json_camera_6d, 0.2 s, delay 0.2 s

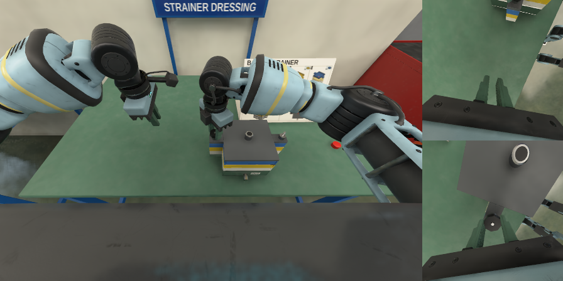R 13 -28 501, 1 58 81, 56 67 -48, 33. L -175 -67 445, 1 45 89, 1 89 -45, 16. Base. Head 0 54. Camera 568, 0 -58 -81
{"right": {"position": [0.013, -0.028, 0.501], "rotation": [0.827, -0.460, 0.323, 0.563, 0.671, -0.483], "gripper": 0.033}, "left": {"position": [-0.175, -0.067, 0.445], "rotation": [1.000, -0.013, -0.003, 0.010, 0.893, -0.451], "gripper": 0.016}, "base": [0.000, 0.000, 0.000], "head": [-0.001, 0.951]}

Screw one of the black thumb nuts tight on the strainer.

{"right": {"position": [0.013, -0.028, 0.501], "rotation": [0.964, -0.220, 0.151, 0.267, 0.783, -0.562], "gripper": 0.027}, "left": {"position": [-0.175, -0.067, 0.445], "rotation": [1.000, -0.013, -0.003, 0.010, 0.893, -0.451], "gripper": 0.016}, "base": [0.000, 0.000, 0.000], "head": [-0.003, 0.950]}
